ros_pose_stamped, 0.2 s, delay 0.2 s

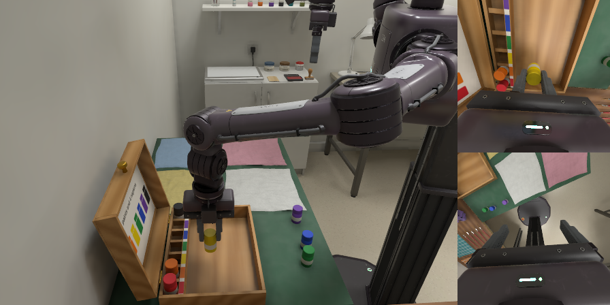R 308 -19 467, 0 0 -100, 0 -100 0, 110. L 494 438 130, 0 -1 -100, -95 -30 0, 29. Base. Camera 312 969 681, 22 -84 -50, -97 -25 1
right_pose: {position: {x: 0.3084, y: -0.0192, z: 0.4671}, orientation: {x: 1.000, y: 0.000, z: -0.001, w: 0.001}}
right_gripper: {position: 0.1100}
left_pose: {position: {x: 0.4938, y: 0.4376, z: 0.1303}, orientation: {x: 0.808, y: -0.590, z: 0.003, w: 0.003}}
left_gripper: {position: 0.0288}
base: {forward: 0.0000, left: 0.0000, turn_left: 0.000}

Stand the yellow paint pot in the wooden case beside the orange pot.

right_pose: {position: {x: 0.3079, y: -0.0195, z: 0.4672}, orientation: {x: 1.000, y: 0.000, z: -0.001, w: 0.001}}
left_pose: {position: {x: 0.5607, y: 0.4499, z: 0.1229}, orientation: {x: 0.808, y: -0.589, z: 0.004, w: 0.000}}
left_gripper: {position: 0.0244}
base: {forward: 0.0000, left: -0.0002, turn_left: 0.000}
